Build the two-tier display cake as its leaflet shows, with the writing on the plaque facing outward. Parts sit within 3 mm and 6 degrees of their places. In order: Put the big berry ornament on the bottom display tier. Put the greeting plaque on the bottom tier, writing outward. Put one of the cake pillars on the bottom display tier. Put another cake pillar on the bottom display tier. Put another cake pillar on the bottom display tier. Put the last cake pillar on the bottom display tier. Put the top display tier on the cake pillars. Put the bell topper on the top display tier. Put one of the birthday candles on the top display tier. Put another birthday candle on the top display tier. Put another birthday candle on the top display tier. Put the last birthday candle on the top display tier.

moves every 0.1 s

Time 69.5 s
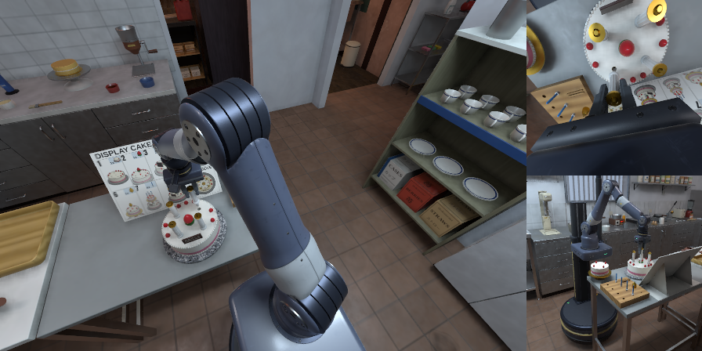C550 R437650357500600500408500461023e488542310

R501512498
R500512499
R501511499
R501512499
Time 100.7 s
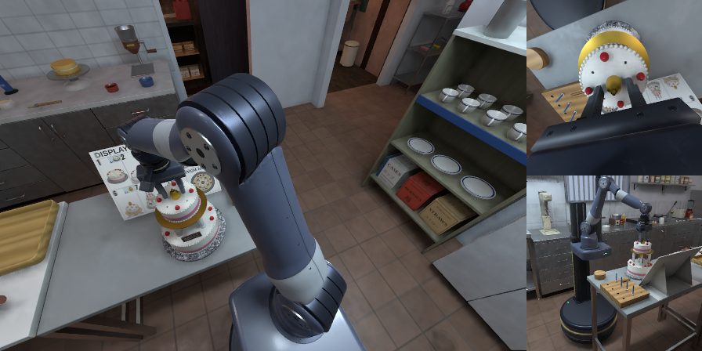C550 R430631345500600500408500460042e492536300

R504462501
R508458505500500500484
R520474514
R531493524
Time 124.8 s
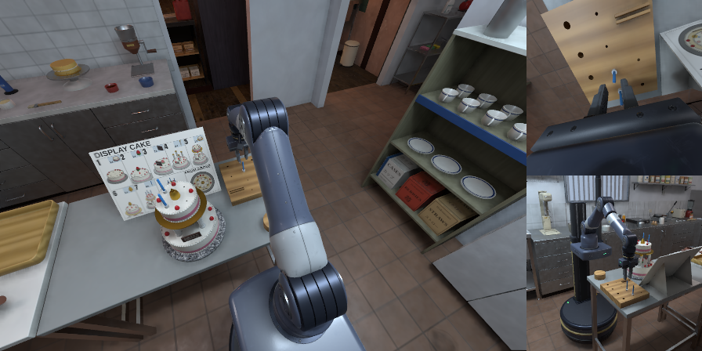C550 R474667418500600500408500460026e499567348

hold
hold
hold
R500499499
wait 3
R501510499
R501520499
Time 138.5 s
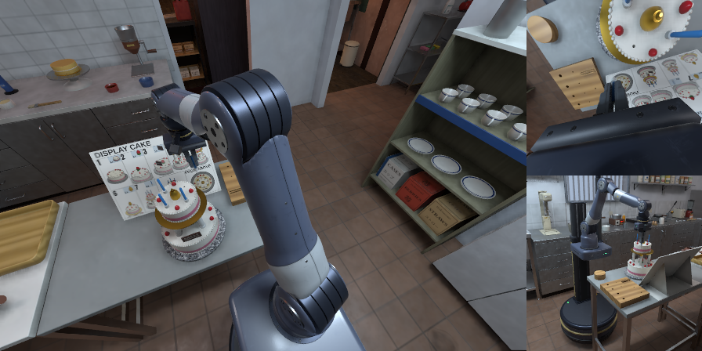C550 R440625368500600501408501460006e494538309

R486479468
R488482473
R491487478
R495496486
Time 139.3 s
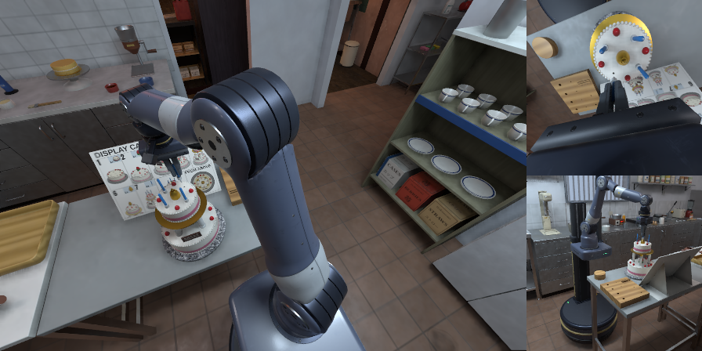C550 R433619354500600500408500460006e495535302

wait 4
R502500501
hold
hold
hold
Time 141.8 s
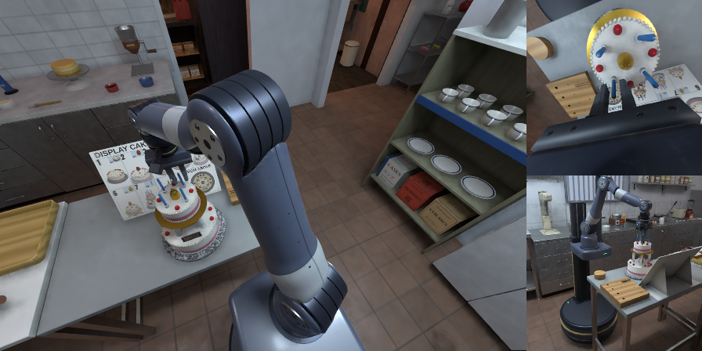C550 R434625354500600500408500460022e494536303

R503457499
R505453498499500500540
R517457493499500500540
R531467488500500500540
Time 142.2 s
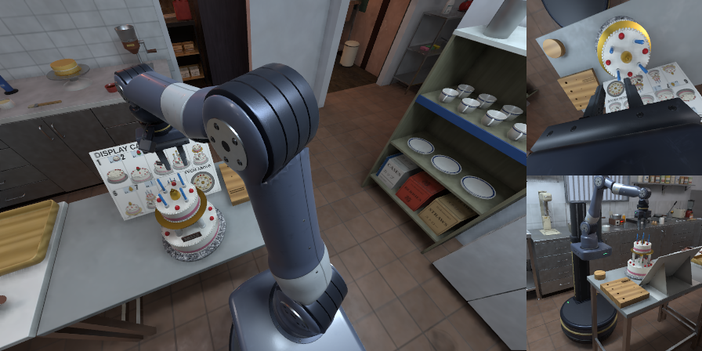C550 R439607352500600500408500460041e500533298

R539480484500500500540
R539492484500500500540
R535497486500500500540
R529497488500500500540
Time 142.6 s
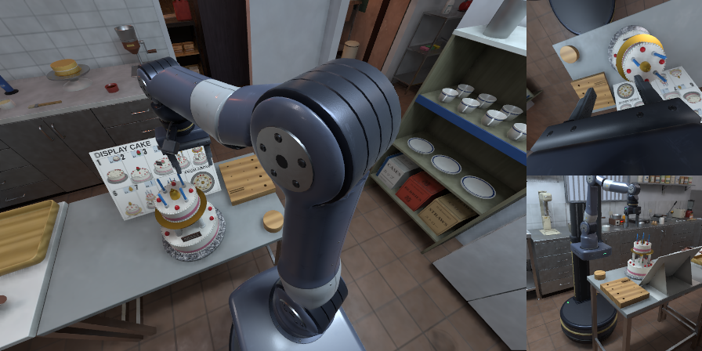C550 R454603346500600500408500460077e512528289

R521498491500500500538
R514499494
R509499497
R505499499
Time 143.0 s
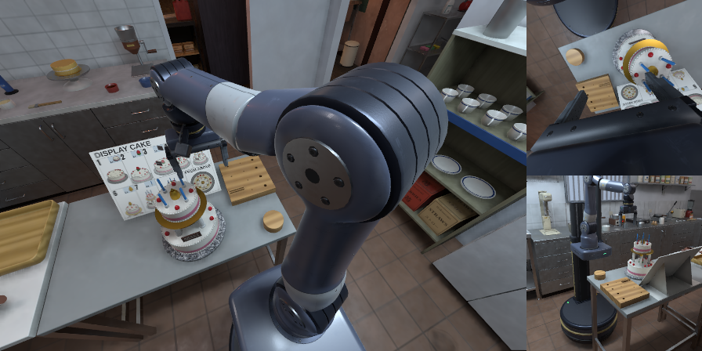C550 R460603344499600500408500460110e518527284

hold
R502499499
hold
R501500500
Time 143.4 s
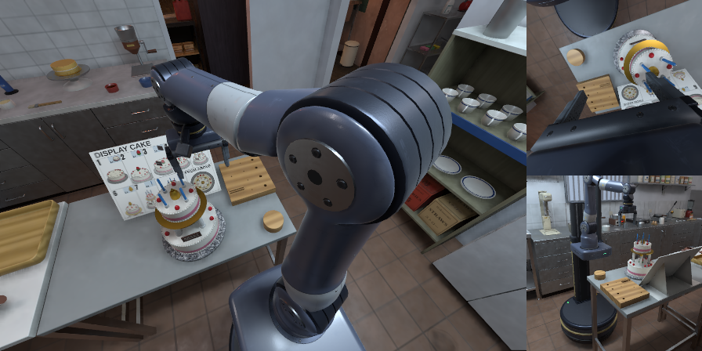C550 R460603344500600500408500460110e518527284

hold
hold
hold
hold
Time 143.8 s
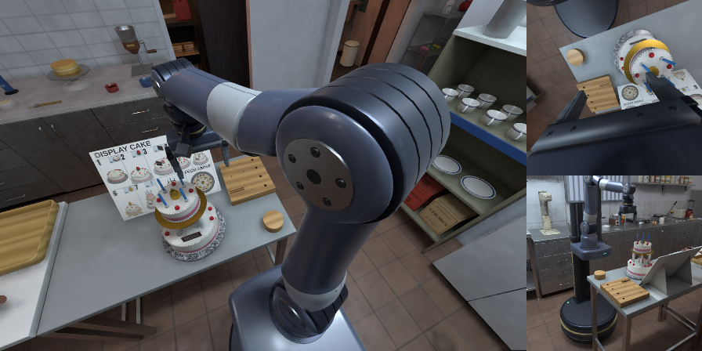C550 R460603344500600500408500460110e518527284

hold
hold
hold
hold
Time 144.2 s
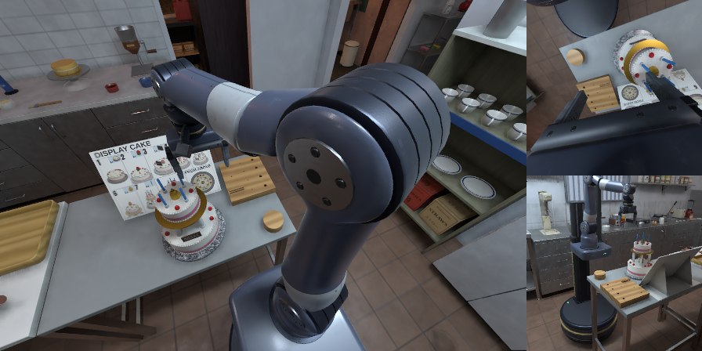C550 R460603344500600500408500460110e518527284

done
